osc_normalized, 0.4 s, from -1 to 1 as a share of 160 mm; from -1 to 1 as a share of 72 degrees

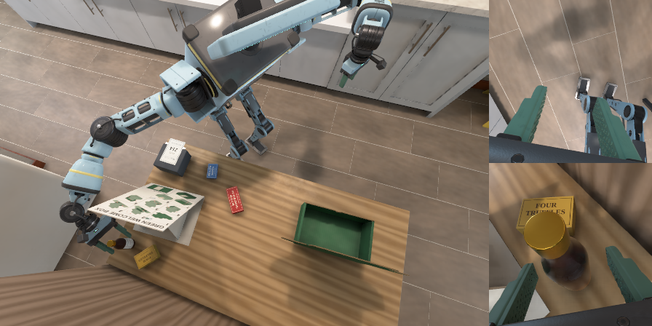R 256 -822 868, 70 5 -71, 8 -100 0, 74. L 389 306 973, 0 -1 -100, -1 -100 1, 50. Base. Camera 634 -411 1771, -31 18 -94, 66 75 -7

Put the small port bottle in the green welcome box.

[0.024, 0.005, -0.024, 0.000, 0.000, 0.000, -0.34, 0.000, 0.000, 0.000, 0.000, 0.000, 0.000, 0.08, 0.000, 0.000, 0.000]
